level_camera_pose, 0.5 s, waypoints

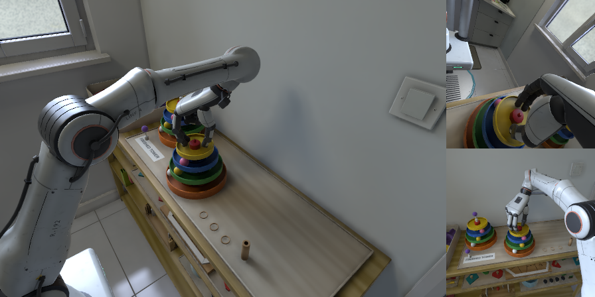R -81 493 682, 2 100 2, -97 1 25, 43, tips 21 34 176, 34 98 178, 9 99 178, -14 57 94, -31 55 84. Base. Camera 663, 1 61 79, 100 -2 0
R480623421502600502403501525043t500500500i500500500m500500500r500500500l500500500 B500500500

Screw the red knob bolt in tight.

R480624421501600501403500523039t500503500i500498500m500496500
